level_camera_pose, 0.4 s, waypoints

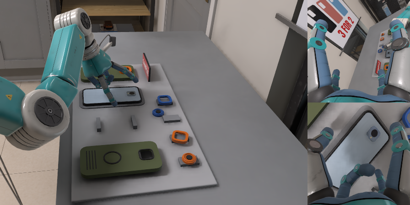R -89 476 768, 42 90 9, 20 0 -98, 110, tips 0 -63 123, 73 0 123, 0 61 123, 17 0 79. L -228 117 1041, 64 7 -77, -77 -4 -64, 126, tips 0 73 123, 73 0 123, 0 -73 123, -73 0 123. Base. Camera 511, 4 55 83, 100 -6 0
R478619442542590509520500402110t500500500i500500500m500500500r500500500 L443529510564507423423496436126t500500500i500500500m500500500r500500500 B500500500

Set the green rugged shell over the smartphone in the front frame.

R479610433542590509520500402111i499500500
